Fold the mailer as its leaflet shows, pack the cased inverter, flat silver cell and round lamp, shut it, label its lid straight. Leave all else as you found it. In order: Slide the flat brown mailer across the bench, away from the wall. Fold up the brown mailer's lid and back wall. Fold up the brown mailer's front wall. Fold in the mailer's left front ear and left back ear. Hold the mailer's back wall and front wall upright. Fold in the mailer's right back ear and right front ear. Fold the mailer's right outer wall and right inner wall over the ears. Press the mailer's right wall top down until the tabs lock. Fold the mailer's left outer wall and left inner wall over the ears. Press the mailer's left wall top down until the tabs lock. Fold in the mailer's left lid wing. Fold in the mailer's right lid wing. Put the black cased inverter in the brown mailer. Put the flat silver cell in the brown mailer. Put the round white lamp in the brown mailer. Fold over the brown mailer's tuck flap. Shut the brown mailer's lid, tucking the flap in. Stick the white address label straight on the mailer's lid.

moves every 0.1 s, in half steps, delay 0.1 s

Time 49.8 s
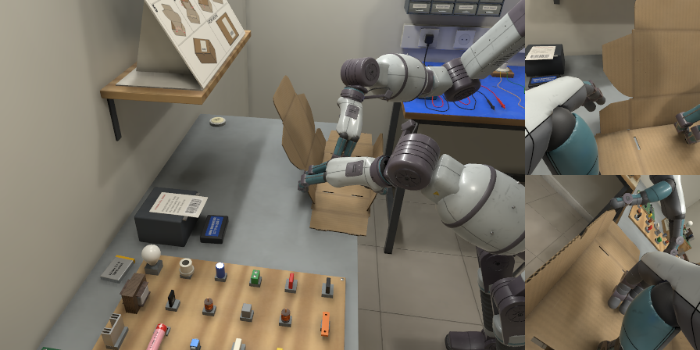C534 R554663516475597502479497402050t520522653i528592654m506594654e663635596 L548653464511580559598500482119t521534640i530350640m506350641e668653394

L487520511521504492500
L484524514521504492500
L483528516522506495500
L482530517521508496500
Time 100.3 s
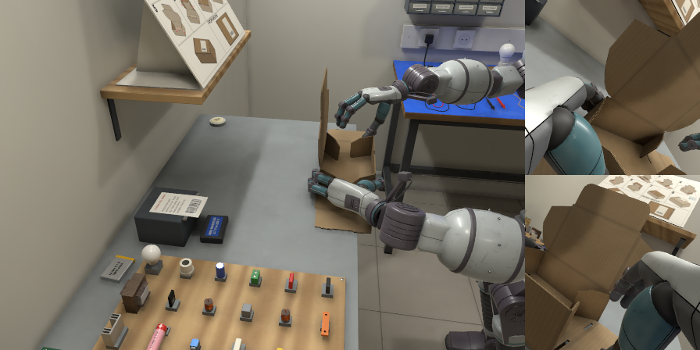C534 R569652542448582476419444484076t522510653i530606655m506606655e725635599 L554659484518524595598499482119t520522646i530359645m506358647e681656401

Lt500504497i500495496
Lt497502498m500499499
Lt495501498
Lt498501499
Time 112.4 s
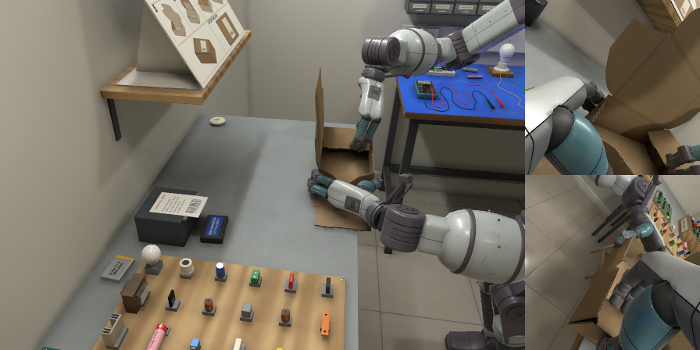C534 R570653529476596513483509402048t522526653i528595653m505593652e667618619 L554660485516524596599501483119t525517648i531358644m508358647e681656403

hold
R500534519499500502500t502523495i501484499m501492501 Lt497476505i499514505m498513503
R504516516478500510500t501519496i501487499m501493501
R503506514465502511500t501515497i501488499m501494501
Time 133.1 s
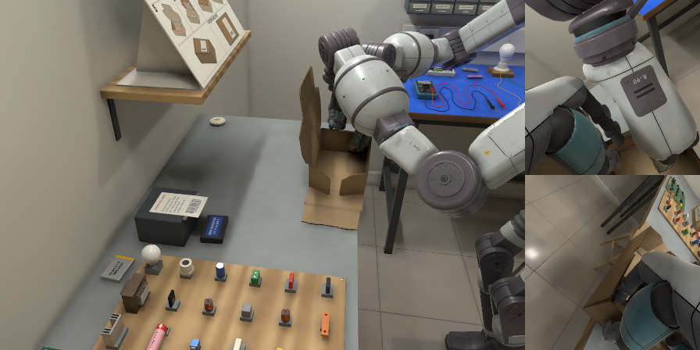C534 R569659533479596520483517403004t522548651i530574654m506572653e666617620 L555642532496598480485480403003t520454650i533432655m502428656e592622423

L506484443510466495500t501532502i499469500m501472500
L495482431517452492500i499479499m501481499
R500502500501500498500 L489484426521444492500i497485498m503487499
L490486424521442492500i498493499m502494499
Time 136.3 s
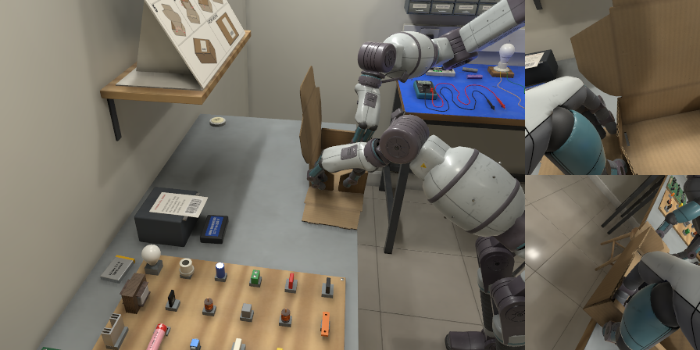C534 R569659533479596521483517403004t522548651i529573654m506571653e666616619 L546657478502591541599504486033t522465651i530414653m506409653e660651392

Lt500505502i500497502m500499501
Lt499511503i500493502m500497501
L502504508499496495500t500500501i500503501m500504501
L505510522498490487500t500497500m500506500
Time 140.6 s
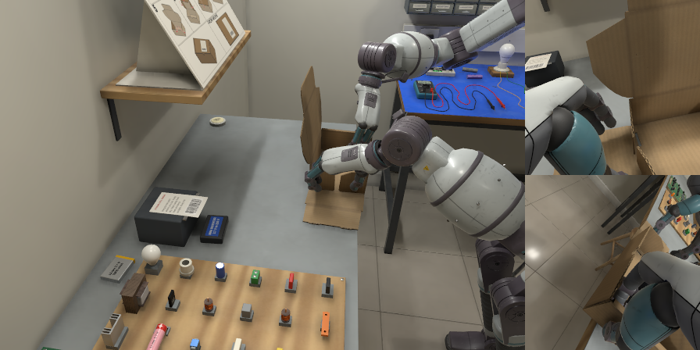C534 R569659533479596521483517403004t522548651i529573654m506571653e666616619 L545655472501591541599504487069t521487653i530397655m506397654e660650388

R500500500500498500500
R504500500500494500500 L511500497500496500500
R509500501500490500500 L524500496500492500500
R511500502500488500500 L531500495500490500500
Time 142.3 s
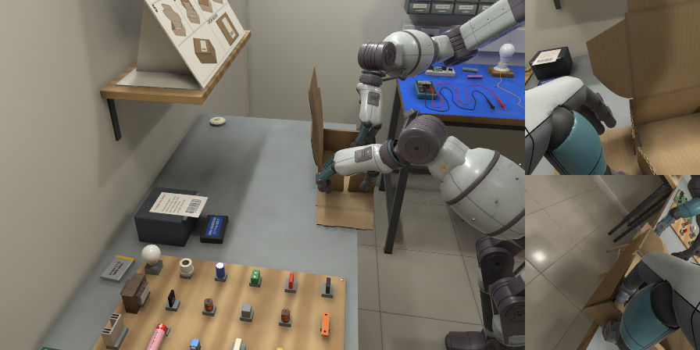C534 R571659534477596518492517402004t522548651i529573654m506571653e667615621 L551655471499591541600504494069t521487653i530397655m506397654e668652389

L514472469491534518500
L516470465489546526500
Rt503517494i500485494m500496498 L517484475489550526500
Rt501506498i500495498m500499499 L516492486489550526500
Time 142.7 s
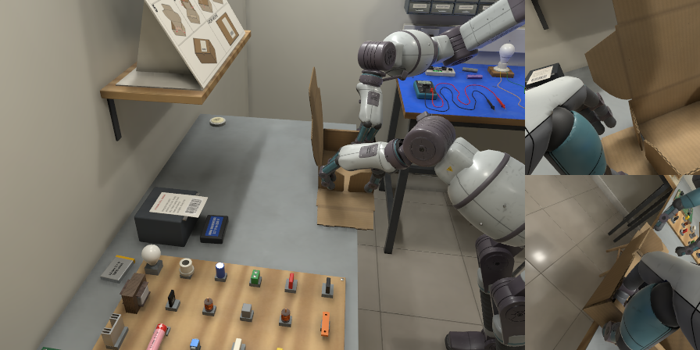C534 R571659534477596518492517402004t522548651i529573654m506571653e667615621 L553651466496593536596514474069t521487653i530397655m506397654e667646376

R500500500t500499500i500501500m500501500 L514496492489550526500
L515496495488550528500
R500496500t500499500m500501500 L516500493488552528500
R503474499i500501500m500501500 L516500493491552527500e467432426
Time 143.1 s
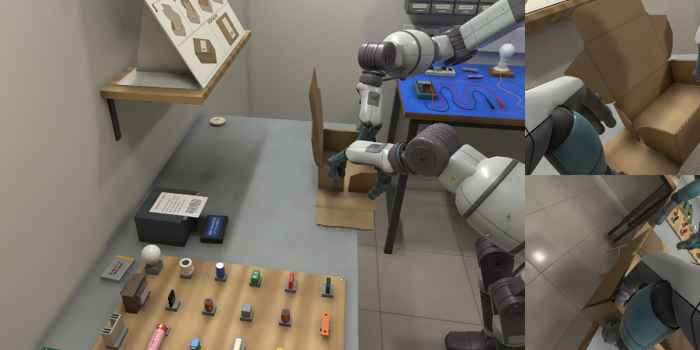C534 R571659534477596518492517402008t521546652i529575654m505572653e667615621 L556649464489595529576527441069t521487653i530397655m506397654e662634357

R507450500t500498500i500503500m500503500 L513500494491552527500
R510436499t500491500i500507500m500507500 L516502496491550527500
R509436496t500494501i500503500m500502501 L518504494491550527500
R504454493501504498500t500493501i500504500m500504501 L520508494493552526500
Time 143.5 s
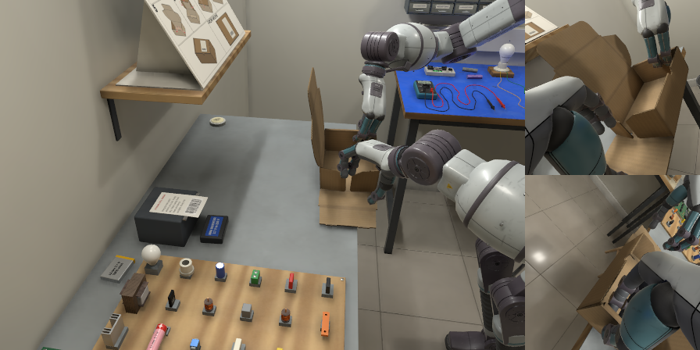C534 R573650533477596518492517402014t521543652i529578654m505576653e665612623 L559649463480594527544533416069t521487653i530397655m506397654e655620343

R494472487500510500500t500493501i501505500m500506501 L521508492495552527500e474450466
R484484469500520500500t500492500i501507500m500509500 L527514491501552526500e488466477
R474486454500532500500t500494500i501504500 L534522490507550523500e506484487
R465496446499544497500t500496500 L541532490523536512500
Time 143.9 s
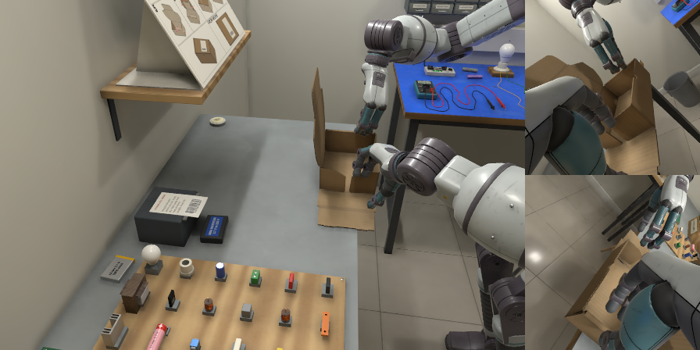C534 R572643530479596520485517403030t521534653i530584654m505583654e662613621 L563651462472591532504534406069t521487653i530397655m506397654e651609336

R462508447495548492500 L546542490538518500500
R466520460491544492500 L540544492546500490500
R471522478486538492500 L530536493547484489500
R480528495483530494500 L521528496545474488500
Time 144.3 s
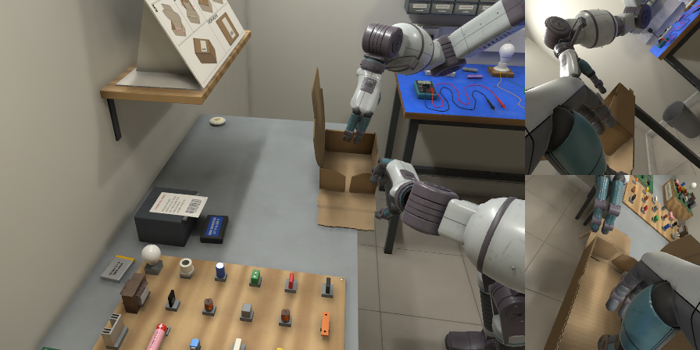C534 R565644520490597522456515411036t521530653i530586654m505586654e654621610 L572658461475580555489554417069t521487653i530397655m506397654e663615337

R482534506478524494500 L514522499542468488500
R486556515475522494500 L507516500538464491500
R487574518473520495500 L500516500538462491500
R494568513482512499500 L490524501537462492500e599566611
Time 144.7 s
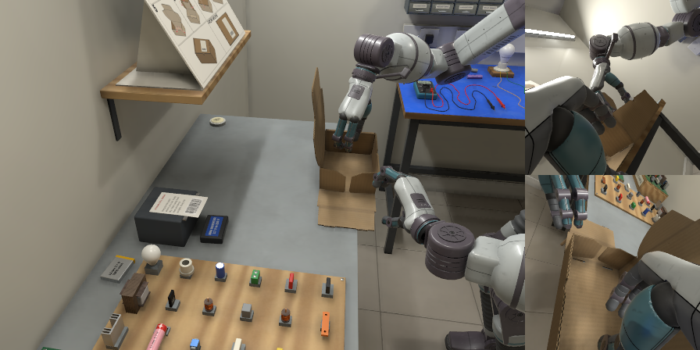C534 R561651520499600508441506420036t521530653i530586654m505586654e659626607 L574661461467562571509577437069t521487653i530397655m506397654e687630352

R498548508493506500500 L481528505535466493500
R499532502 L484520504521478496500
R501528498 L492510502510490499500
R501522498
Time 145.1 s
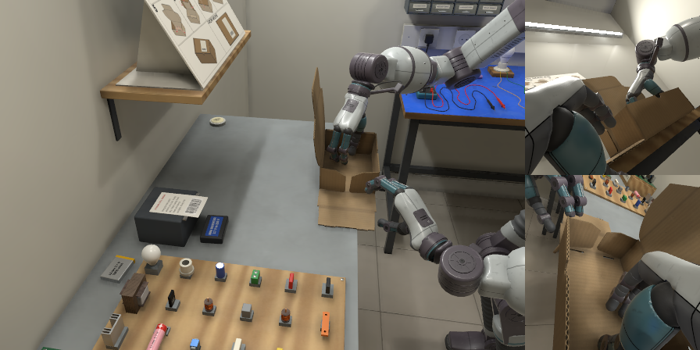C534 R561663521500600500436500423036t521530653i530586654m505586654e666629606 L571665461454548575525588459069t521487653i530397655m506397654e702642372

R502528501
R502528501t500501501
Rt501503500
Rt501506499i500498500m501499500
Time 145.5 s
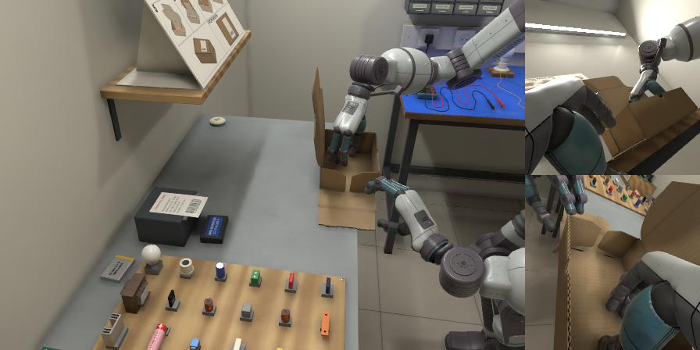C534 R560663521500600500436500424036t521529653i530585654m505586654e666629606 L571665461453547575525589461069t521487653i530397655m506397654e703642374

Rt501510498i500496499m501497499
hold
R502528501t501512498i499495499
L495498501
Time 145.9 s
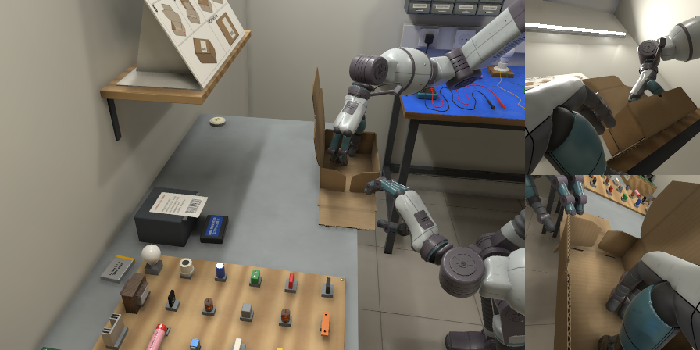C534 R561663521500600500436500424035t521529653i530586654m506584653e666629606 L571665461453547575525588460069t521487653i530397655m506397654e703642374

L492498502
Ri500495500
Rt501506499
Rt501503500i500497500
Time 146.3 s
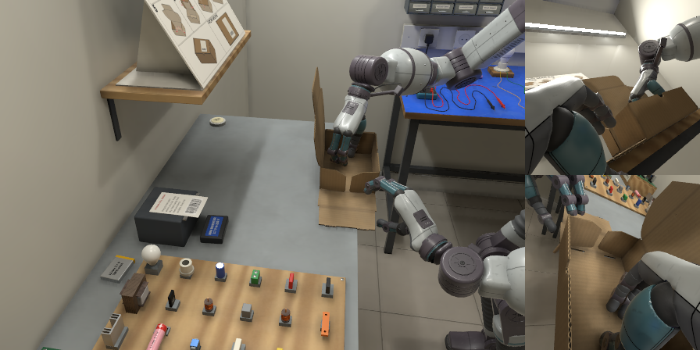C534 R560663521500600499436500423028t521535652i529584653m506584653e666629606 L571665461453547575525588460069t521487653i530397655m506397654e703642374

Rt501501501i500499501m500500501
Rt501498501i500500501m500501501 L490498505
Rt500496501i500501501 L475498515502498501500
Rt500495501m500502500 L462496524505496503500
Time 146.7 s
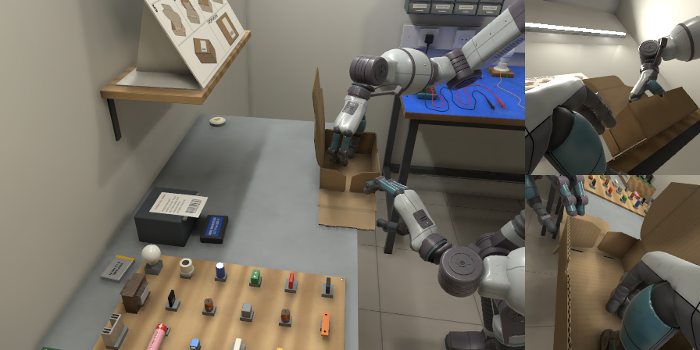C534 R560663521500600499436499423026t521537652i530583654m506584654e667629606 L571665462453547575525588460069t521487653i530397655m506397654e702643374

L457496528507494504500
Ri500502501 L462490524505494503500e478518529
Rt500495502 L478480513
Ri500503501 L492468502502500501500
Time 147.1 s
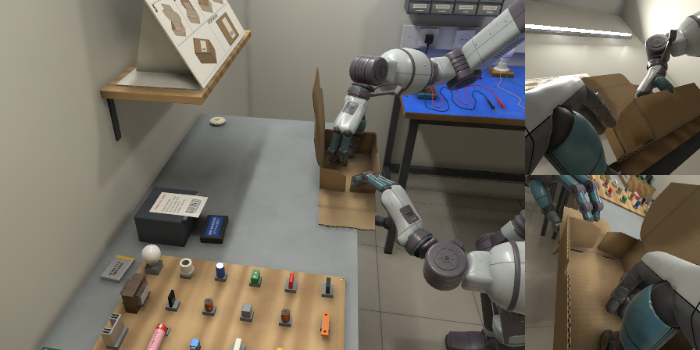C534 R560663521499600499436499423027t521537652i530583654m506585654e667630606 L563664466449543575524591465069t521487653i530397655m506397654e698647381

Rt500494502 L496462495507502504500
Rt500494501 L494458494512504507500
L493454496517508510500e488508516
L493450500521510512500t499499501e485512521
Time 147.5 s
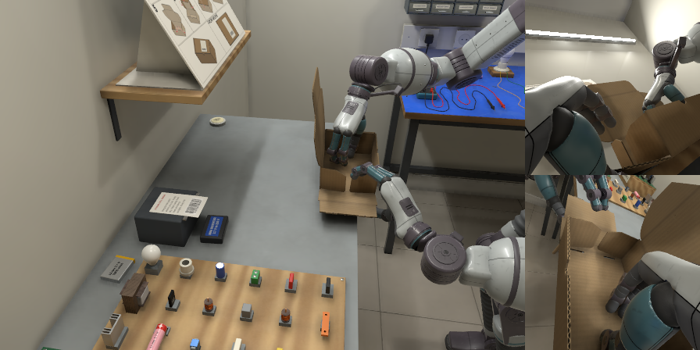C534 R560663521500600499436499423027t521537652i530583654m506586654e666629606 L562655466449536578520593470071t522489653i530397655m506397654e696648382

L498452508522510513500e484516535
L501456514524510515500t499496501e488522554
L502460520528510515500t500494500e487528572
L504466524530508516500e486528578
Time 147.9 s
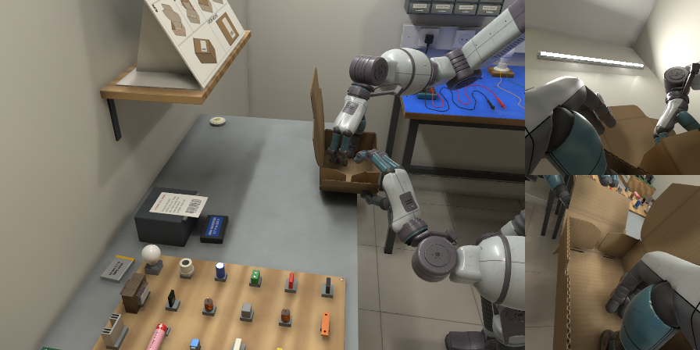C534 R560663521499600499436499423028t521536652i530583654m506586654e667629606 L562645467452520585510598482073t521491654i530397655m506397654e694650388

L506474529534506518500t501494500e484524579
L505484526532506517500t501502500i500503500m500502500e482520576
L502512520528504512500t501499500i500501500m500500501e483516567
L499532513t501494500i500504500m500502500
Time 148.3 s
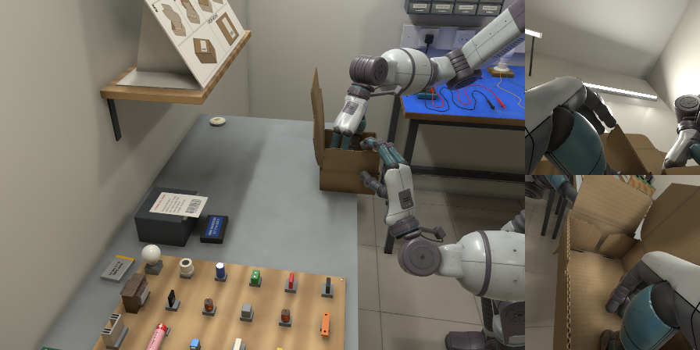C534 R560663521499600499436499423028t521536652i530583654m506586654e667629606 L564638472455495589497600504069t520487654i530397655m506397654e691655403

L496544514498500496500t501492500i500504500m500502500
L493538515488500493500t501493499i500507499m500505499
L495524509t501494499i500508499m500506499
Lt501493499i500508499m500506499
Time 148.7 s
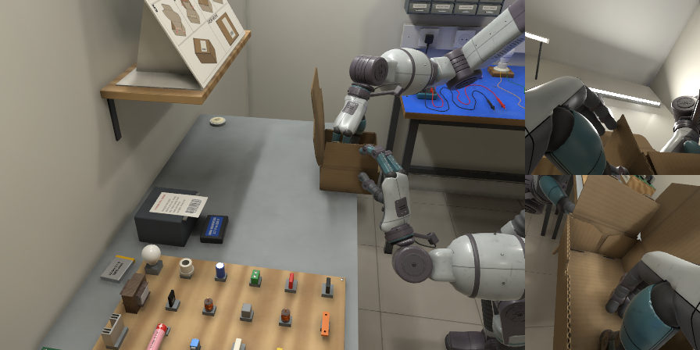C534 R560663521499600499436499423028t521536652i530583654m506586654e667629606 L564645474455493589497600507057t521479653i530402654m506400654e690656408

L496504502498500499500t501493499i500507500m500506500
Lt501492499i500507500m500506500
L498500503493502500500i500504500m500504500
L498496511478504501500t500501500i500499500m500500501
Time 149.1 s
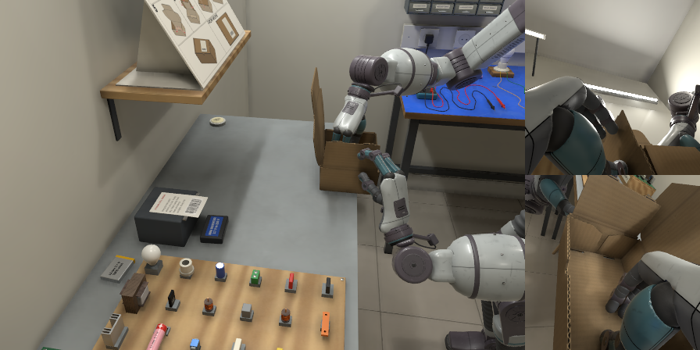C534 R560663521499600499436499423028t521536652i530583654m506586654e667629606 L563646475455495589498600505040t522470652i530411654m506408654e690656407

L497494517467506501500t499510502i500492501m500495501e489486433
L497492517462506500500t499513502i500490501m500494501e483482420
L499494518461506502500t500509502i500495501m500499500e478478421
L499496518463506503500t501509500i501495500m500498500e473476425
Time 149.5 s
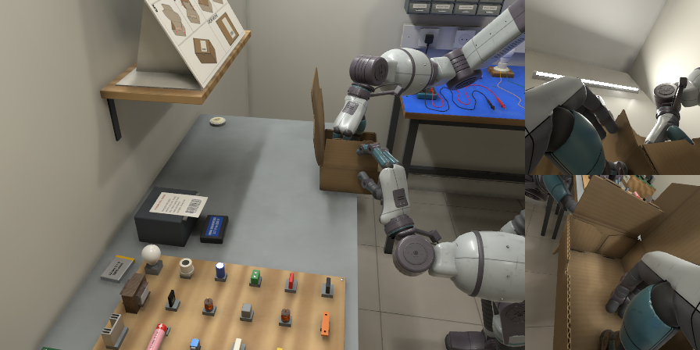C534 R560663521499600499436499423028t521536652i530583654m506586654e667630606 L564645477459512590497599485048t520475653i529407654m506405654e688654396

L497496517463506503500t502508500i501494500m500497500
L499500518463508503500
L497498520458508503500t500501500i500495500
L498500522448510501500t500498500
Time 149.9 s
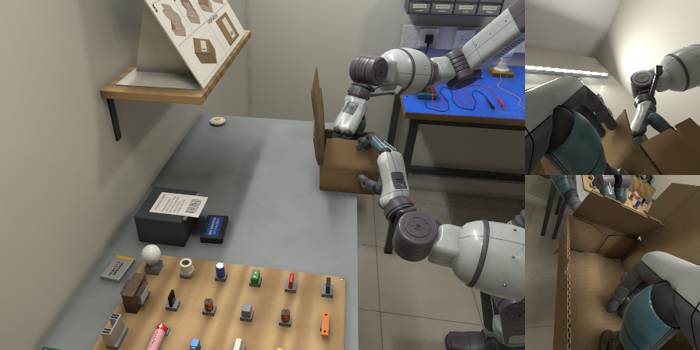C534 R560663521499600499436499423028t521536652i530583654m506586654e667629606 L564645480462535586493591460063t522485653i530401655m506402655e681649380

L497502524439512500500i500499500e386418372
L497508524436514501500i500498500
L496512521438514498500t500494500i500503500m500502500
L495514520442510495500t500493500i500505500
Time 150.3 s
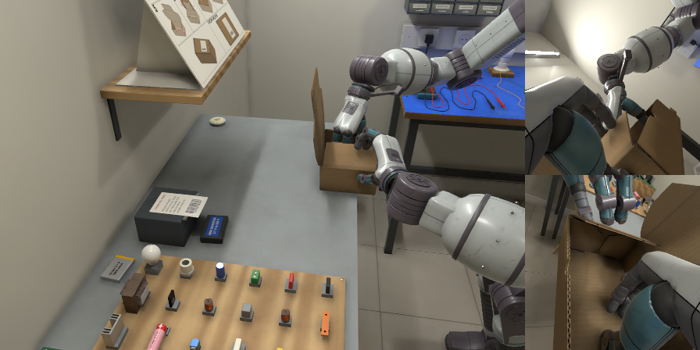C534 R560663521499600499436499423028t521536652i530583654m506586654e667630606 L564647484468566568488568428063t522483653i530398654m506402655e660634357

L495516516445508495500
L496520514447506496500i500505500m500502500
L495522511450506493500t501495500i500504500m500502500
L495522509458504493500i500504500m500503500
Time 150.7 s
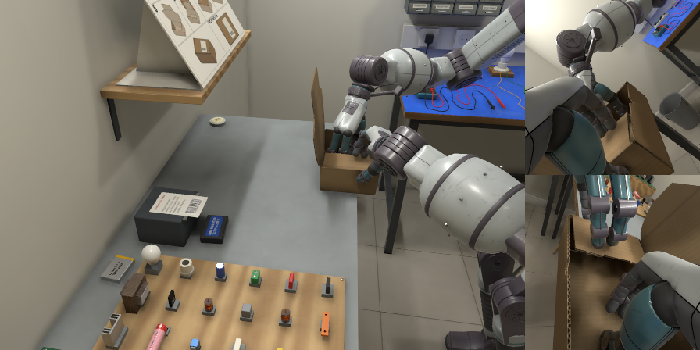C534 R560663521499600499436499423028t521536652i530583654m506586654e667630606 L564651486473588539485536408055t521479653i529402655m506404655e637621352

L495522504463502496500t501495499i500504499
L496522502466502498500t500495499i500505499m500503499
L496520500467500501500m500503500
L494520499468500502500
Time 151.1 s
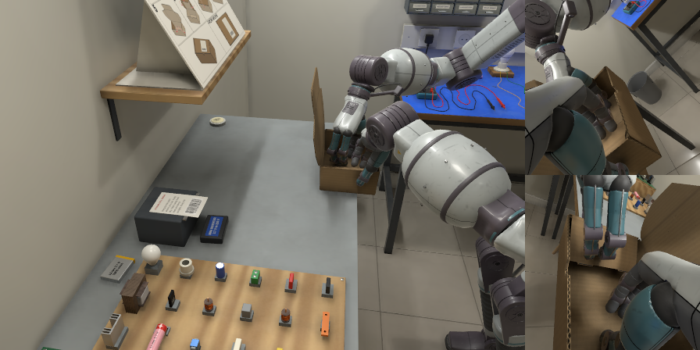C534 R560663521499600499436499423028t521536652i530583654m506586654e667630606 L563655486476596513484510402047t522474653i529405654m506407654e625620358

L497518498473500502500t500498500i501503500m500502500
L496518495479500504500t500498500i501503501m500502500
L496516495482500503500t500498500
L497512498486500501500t500497500i500503500m500502500
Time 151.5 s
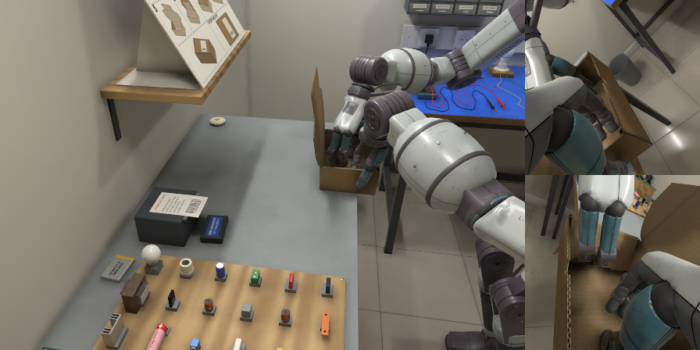C534 R560663521499600499436499423028t521536652i530583654m506586654e667630606 L563659485474597495484491402042t522471653i530408654m506410654e619620364

L496506500490500501500t500497500i500503500m500502500
L497504501495500501500t500497500i500503500m500503500
Li500503500
Lt500498500i500504500m500502500
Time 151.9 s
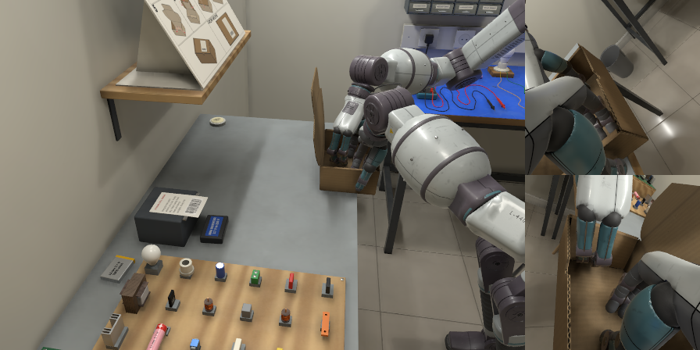C534 R560663521499600499436499423028t521536652i530583654m506586654e667630606 L563660484473596488484483403036t522468653i530411654m506413654e616620366

Lt500497500m500502500
Li500504500m500502500
Lt500497499i500504499m500503499
Li500505499
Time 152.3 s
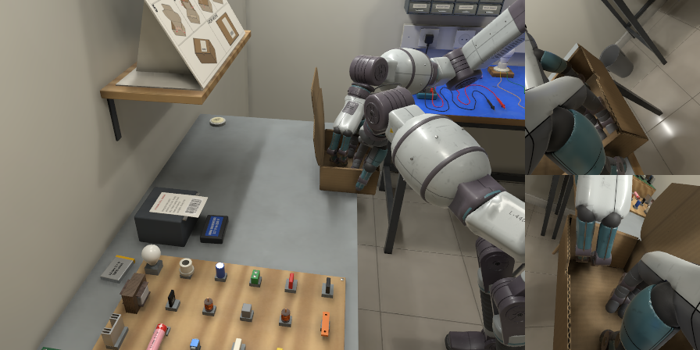C534 R560663521499600499436499423028t521536652i530583654m506586654e667630606 L563660484473596488484483403031t522465653i530412655m506415654e616620366

Lt500498500m500503500
hold
hold
Lt500498500i500504500
